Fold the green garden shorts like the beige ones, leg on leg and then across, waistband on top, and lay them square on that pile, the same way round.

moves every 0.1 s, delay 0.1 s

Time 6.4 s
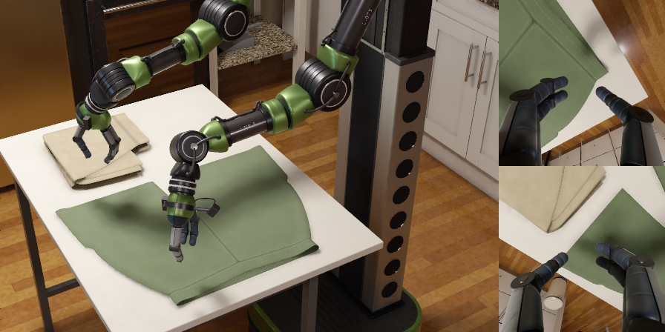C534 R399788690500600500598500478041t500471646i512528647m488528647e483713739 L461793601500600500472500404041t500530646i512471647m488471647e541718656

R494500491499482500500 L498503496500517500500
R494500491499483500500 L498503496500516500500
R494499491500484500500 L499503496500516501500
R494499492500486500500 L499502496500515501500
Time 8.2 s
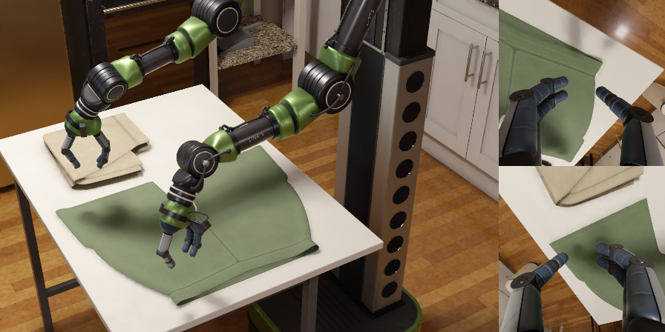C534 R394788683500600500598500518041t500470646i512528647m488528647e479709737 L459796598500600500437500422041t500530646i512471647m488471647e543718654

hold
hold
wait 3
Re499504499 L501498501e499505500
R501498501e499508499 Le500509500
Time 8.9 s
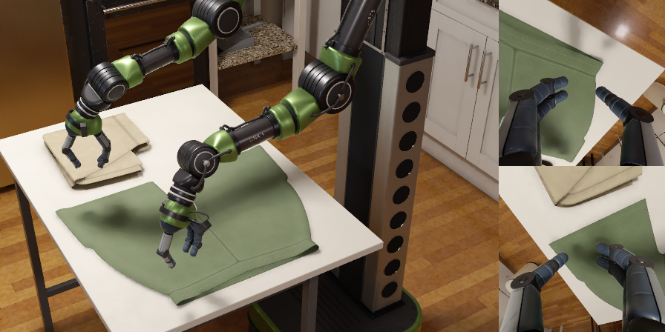C534 R395788683500600500598500518041t500470646i512528647m488528647e479710737 L459796598500600500436500423041t500530646i512471647m488471647e543718654

Re500512500 Le501512501
Re500513500 Le500514500
Re500515500 Le500515500
R501499501e500518500 Le501518500
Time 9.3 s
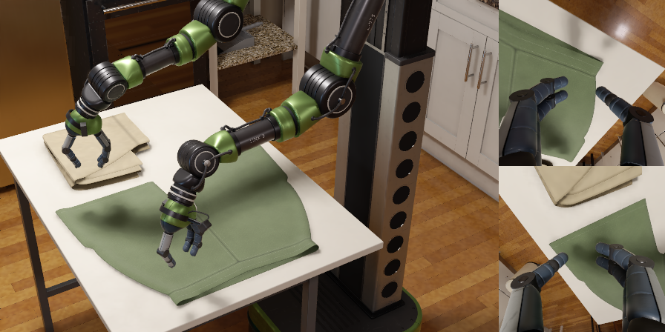C534 R395788683500600500598500518041t500470646i512528647m488528647e480714738 L459795598500600500436500423041t500530646i512471647m488471647e544722655

Re501520500 Le501520500
Re500522500 Le501522500
Re500523500 Le500523500
Re500524500 Le500525500
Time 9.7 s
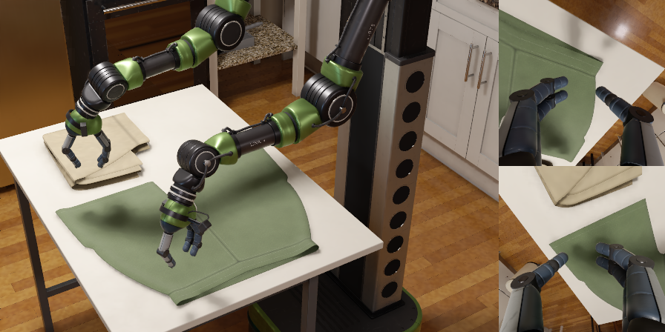C534 R395788683500600500598500518041t500470646i512528647m488528647e481720738 L459795598500600500436500423041t500530646i512471647m488471647e545728655

Re499525499 Le499526500
Re499526499 Le499526499
Re498526499 Le498526499
Re498525498 Le497526499
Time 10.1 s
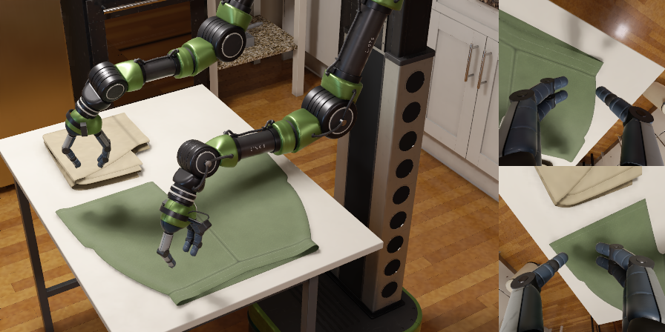C534 R395788683500600500598500518041t500470646i512528647m488528647e481729739 L459795598500600500436500423041t500530646i512471647m488471647e545737656

Re497525498 Le497526498
Re496525497 Le496526498
Re496525497 Le496526498
Re496524497 Le495526497
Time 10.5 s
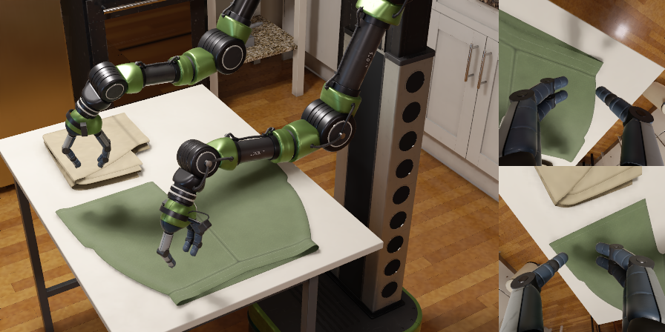C534 R395788683500600500598500518041t500470646i512528647m488528647e481738739 L459795598500600500436500423041t500530646i512471647m488471647e545746656

Re495524496 Le495525497
Re495523496 Le494525497
Re494523496 Le494524497
Re494522496 Le493524496
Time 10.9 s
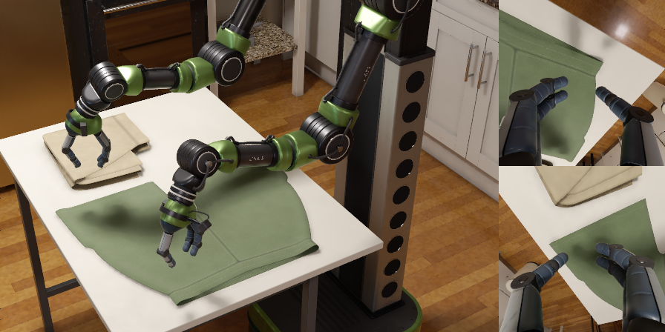C534 R395788683500600500598500518041t500470646i512528647m488528647e480746738 L459795598500600500436500423041t500530646i512471647m488471647e544754655

Re494522495 Le493524496
Re493522495 Le492524496
Re493522495 Le492524495
Re493521494 Le492523495
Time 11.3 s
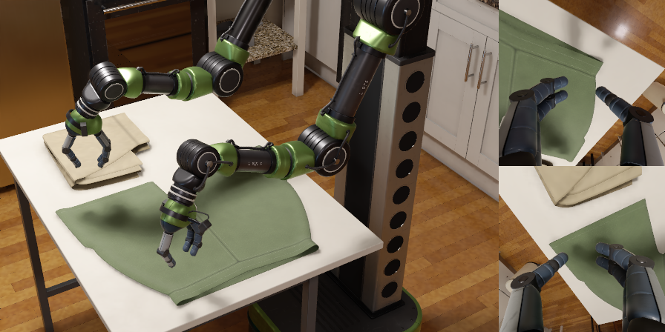C534 R395788683500600500598500518041t500470646i512528647m488528647e479754737 L459795598500600500436500423041t500530646i512471647m488471647e543762654

Re493520494 Le492522495
Re493517495 Le492519495
R501500501e494514495 Le493516496
Re495511496 Le494513496
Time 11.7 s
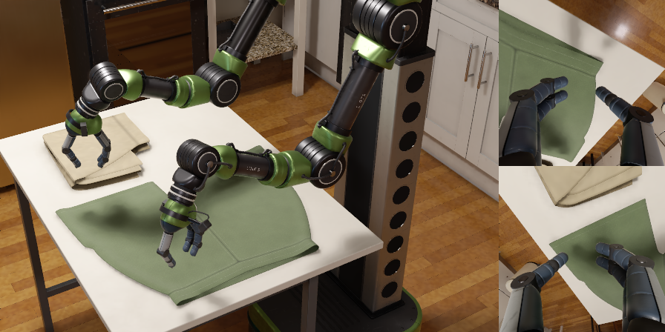C534 R395788683500600500598500518041t500470646i512528647m488528647e477761736 L459795598500600500436500423041t500530646i512471647m488471647e541770653

Re495509497 L501500501e495510497
Le496508497
hold
Re497503498 Le497504498
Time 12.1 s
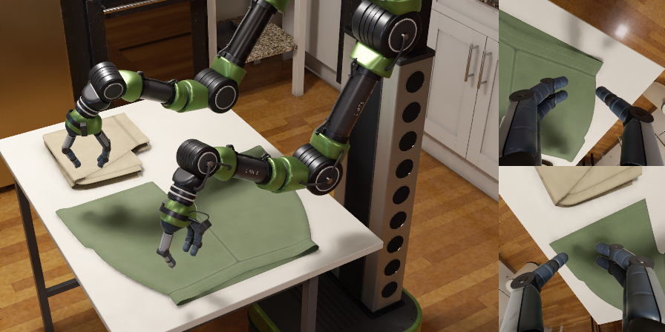C534 R395788683500600500598500518041t500470646i512528647m488528647e476765735 L459795598500600500436500423041t500530646i512471647m488471647e539774652

hold
hold
hold
hold
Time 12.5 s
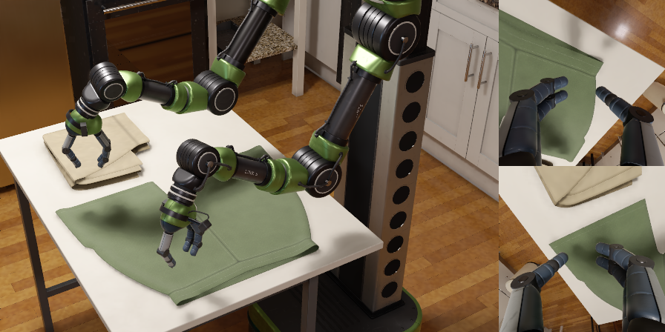C534 R395788683500600500598500518041t500470646i512528647m488528647e476766734 L459795598500600500436500423041t500530646i512471647m488471647e539775652

R497507496 L500505500
R493515492 L500511499
R488524487 L499518499499500501500
R485530484 L499521498
R483534482500500501500 L499524498
